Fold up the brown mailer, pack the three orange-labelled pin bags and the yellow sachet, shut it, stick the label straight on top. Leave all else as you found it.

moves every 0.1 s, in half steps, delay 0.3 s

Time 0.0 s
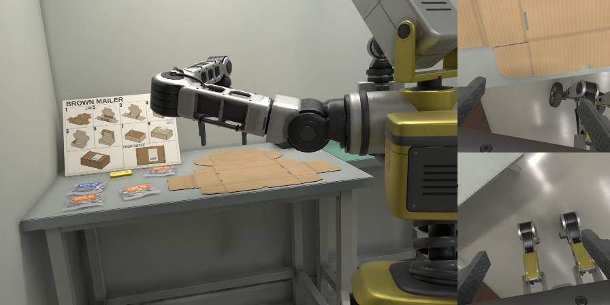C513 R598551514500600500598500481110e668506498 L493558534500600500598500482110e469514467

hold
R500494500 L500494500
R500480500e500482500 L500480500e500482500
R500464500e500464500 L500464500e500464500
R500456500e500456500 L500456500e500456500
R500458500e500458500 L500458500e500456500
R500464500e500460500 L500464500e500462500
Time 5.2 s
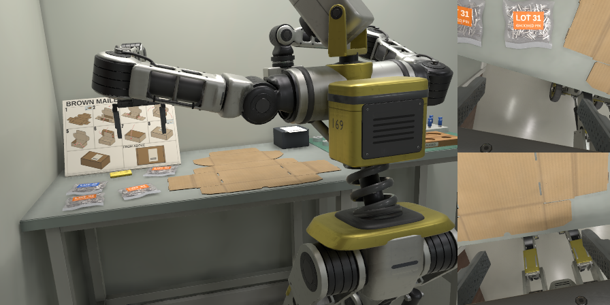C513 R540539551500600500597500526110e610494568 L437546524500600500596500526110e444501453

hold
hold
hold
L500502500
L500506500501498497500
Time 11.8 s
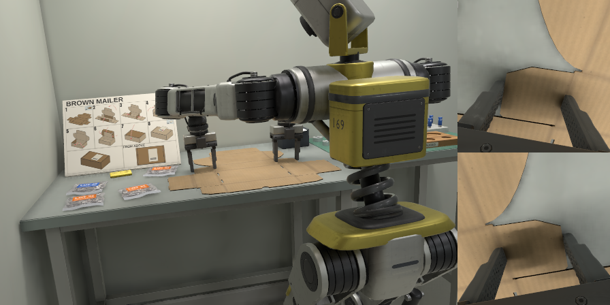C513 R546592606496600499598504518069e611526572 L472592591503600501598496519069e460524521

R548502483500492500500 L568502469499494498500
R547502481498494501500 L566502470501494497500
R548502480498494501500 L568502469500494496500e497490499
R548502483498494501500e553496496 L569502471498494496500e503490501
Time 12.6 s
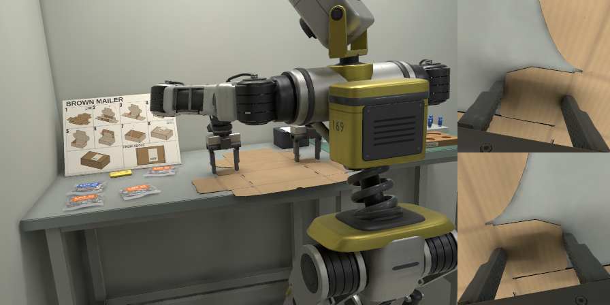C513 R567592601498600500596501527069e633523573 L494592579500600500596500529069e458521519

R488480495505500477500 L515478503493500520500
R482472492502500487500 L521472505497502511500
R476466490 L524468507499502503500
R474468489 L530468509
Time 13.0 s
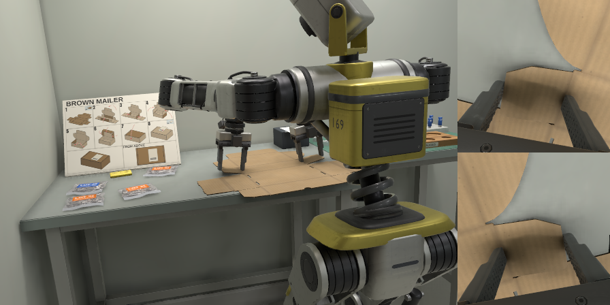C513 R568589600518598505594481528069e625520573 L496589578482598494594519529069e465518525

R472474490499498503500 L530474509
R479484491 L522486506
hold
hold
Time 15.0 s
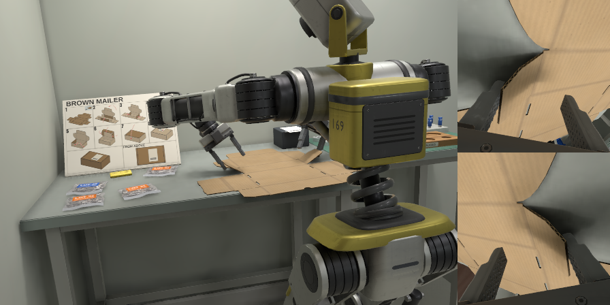C513 R564584599466584457585547525068e634531572 L500584580552583482584453526068e459529519

R496502497496496493460 L504502500493504504460
R499502498501500497472 L500500500499500503472
R500500500 L500500500501500502500
hold
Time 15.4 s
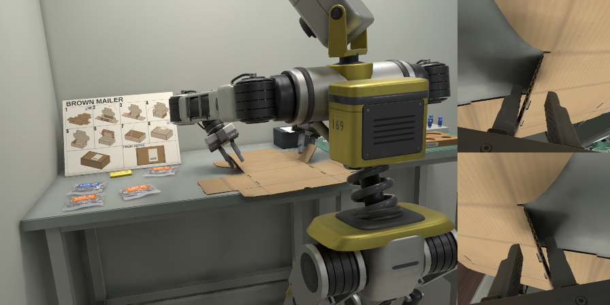C513 R562586598479582446588540526020e620531573 L502586580547582466588461526013e469530528

hold
hold
R503500496514498517500 L500498496521502493500
R508498493527496536500 L498496492542504486500
R509496491532494542500e612504484 L497494490549506482500e427500422
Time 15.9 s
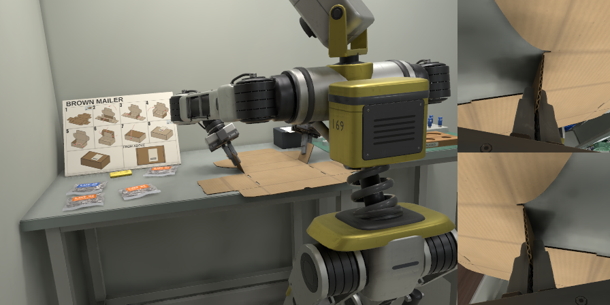C513 R563586598479582447588539526002e620531573 L502586580546582466588461526002e469529528

R507496492531492540500 L497496490548508483500e441502425
R506498494531490540500 L496496493549510485500
R505498497533488539500 L496496497549512485500
R503498501532486537500 L496498500549514485500
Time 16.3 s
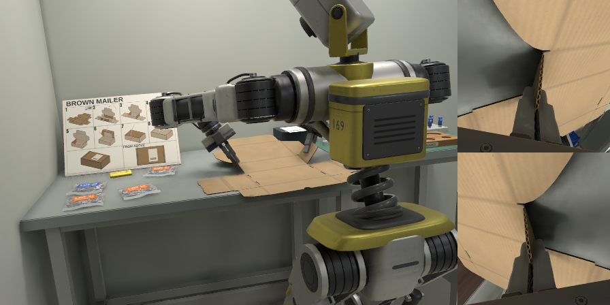C513 R564584597457583463573555539002e642532570 L501584578556583492583445507002e454530513

R502500504534482536500 L496498502550516486500
R503500501534480536500 L496498502549518489500
R503500501535478535500 L496498502549522489500
R501502502535476533500 L498500501547524490500
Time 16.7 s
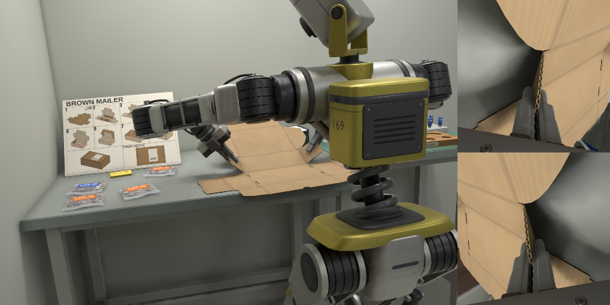C513 R566583597437574476551562560002e655537563 L500583577566574514575438477002e448534500

R501502502535474531500 L498500501545524491500
R501502502536474528500 L498500501546526493500
R499502503537472525500 L499500503545528495500e502516492
R499502503537470525500 L499500503545530498500
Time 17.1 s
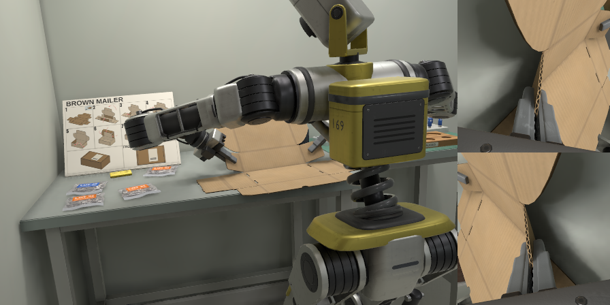C513 R567583597423560481523554581002e661544558 L499583577575561526564446445002e446539492

R499504503536470524500 L500500504544530501500
R497504504537468521500e486514503 L498502505542532502500
R496502505539468517500 L498500505543532504500
R497502506540468514500 L499500507542532506500
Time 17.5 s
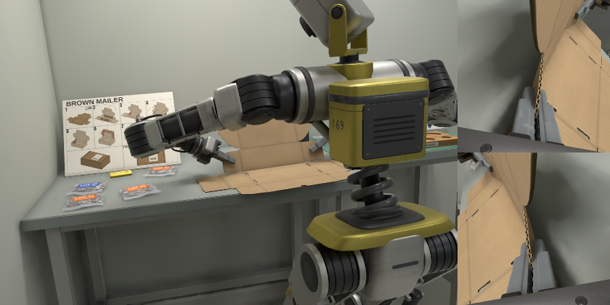C513 R567583598415549479495533594002e661549555 L499583578582550528548468418002e447543491

R496502505541468512500 L501500506542532509500
R496504505544472510500 L501502506542530513500
R496504505546474509500 L503502505543526515500e504498507
R496504505547476506500 L505502504542524518500
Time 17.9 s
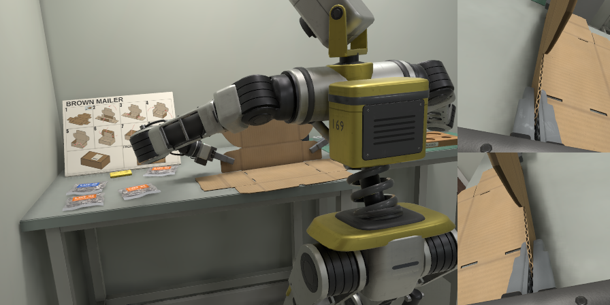C513 R567583599415545472470502595002e657552557 L498583579586545523527498404002e450547495

R496502505546476504500 L503500505543524520500
R495504503547476502500 L502502504542524522500
R495504503548478501500 L502502504541524525500
R495504503550482500500e509492500 L504504503541522525500
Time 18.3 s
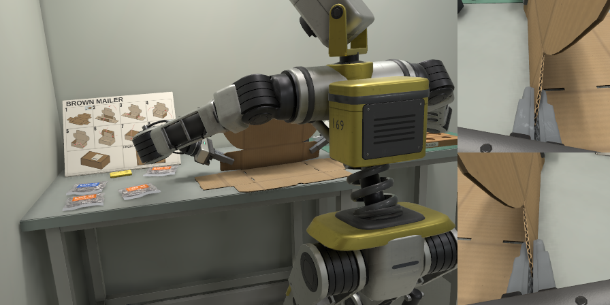C513 R567583600417548472454469583002e655552557 L498583580584549522507531405002e450547496

R495506503550484500500 L504504503542518527500
R496506500552484499500 L505504502541516528500
R496508497551486497500 L505506502541514528500
R496508500551490497500 L504506500542512527500e487492473
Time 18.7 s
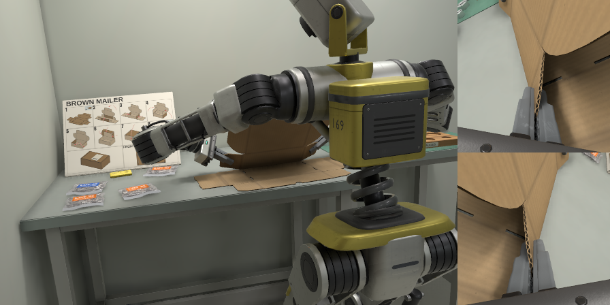C513 R566583600420556478443442558002e656551557 L498583580578557526484558421002e449547494

R496508500547490499500 L504506500540510526500
R497506499530494500500 L504504500523506517500
L504502503510502506500
hold
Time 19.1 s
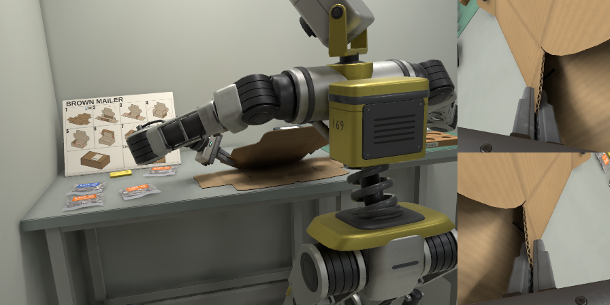C513 R565584600422562493438426527002e661551554 L499584580569563536463574443002e447545489

hold
R496504509484506500500 L499502510485494490500
R495502516462512501500 L496500518467488477500
R494500522453514501500e465496524 L495498521459486472500
